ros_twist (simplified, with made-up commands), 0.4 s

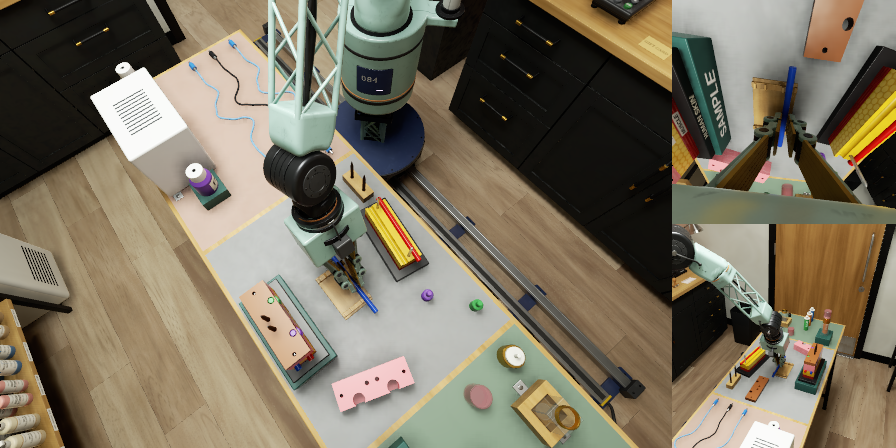R 883 55 43, 24 27 -93, -74 67 0, 10. Base. Camera 1054 95 815, -36 -12 -93, -19 98 -6

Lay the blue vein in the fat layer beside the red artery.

twist: {linear: {x: -0.071, y: 0.040, z: 0.078}, angular: {x: -0.02, y: -0.01, z: -0.07}}
gripper: {position: 0.000}
cmd_vel: {linear: {x: 0.000, y: 0.000}, angular: {z: 0.000}}
